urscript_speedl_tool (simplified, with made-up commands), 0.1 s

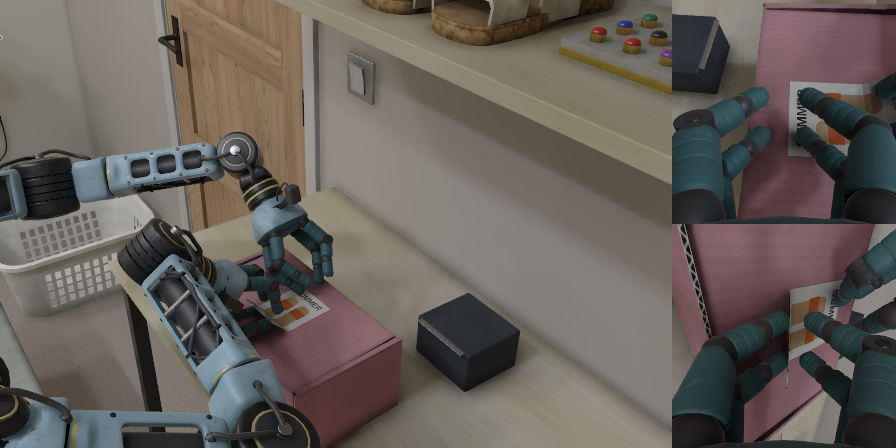R -110 694 856, 52 76 40, 58 -66 49, 9, tips 18 -3 130, 19 23 130, -19 21 129, -19 -4 129. L -38 681 929, 51 64 -57, -77 3 -64, 21, tips 18 19 131, 19 -19 131, -19 -19 132, -19 18 131. Base. Camera 1741, 0 53 85, 100 0 0

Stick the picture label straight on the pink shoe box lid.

right: speedl(in_tool([-0.003, -0.006, -0.010, 0.00, 0.00, 0.00]), a=5)
right: rq_move(225)
right: set_thumb([0.000, 0.000, 0.000])
right: set_index([0.000, 0.021, 0.001])
right: set_middle([0.000, 0.021, 0.001])
right: set_ring([0.000, 0.000, 0.000])
left: speedl(in_tool([0.000, 0.000, 0.000, 0.00, 0.00, 0.00]), a=5)
left: rq_move(206)
left: set_thumb([0.000, 0.000, 0.000])
left: set_index([0.000, 0.000, 0.000])
left: set_middle([0.000, 0.000, 0.000])
left: set_ring([0.000, 0.000, 0.000])
set_base([0.000, 0.000, 0.00])
